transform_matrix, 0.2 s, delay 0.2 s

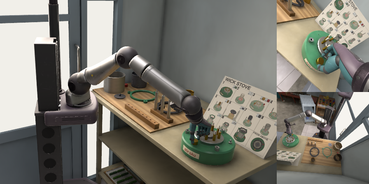R 561 -375 95, 0 -1 -100, 80 60 0, 21, tips 16 20 124, 15 70 125, 7 43 74, -10 40 66, -21 39 59. Base. Camera 6 -1458 776, 23 90 -37, 97 -22 6
matrix: -0.600 0.800 0.000 0.561 0.800 0.600 -0.009 -0.375 -0.007 -0.005 -1.000 0.095; gripper: 0.021; thumb: 0.016 0.020 0.124; index: 0.015 0.070 0.125; middle: 0.007 0.043 0.074; ring: -0.010 0.040 0.066; little: -0.021 0.039 0.059
base: 0.000 0.000 0.000

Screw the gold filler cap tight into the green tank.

matrix: -0.906 0.422 -0.001 0.558 0.422 0.906 0.002 -0.375 0.002 0.002 -1.000 0.088; gripper: 0.023; thumb: 0.016 0.021 0.124; index: 0.015 0.075 0.126; ring: -0.010 0.041 0.065; little: -0.021 0.039 0.060
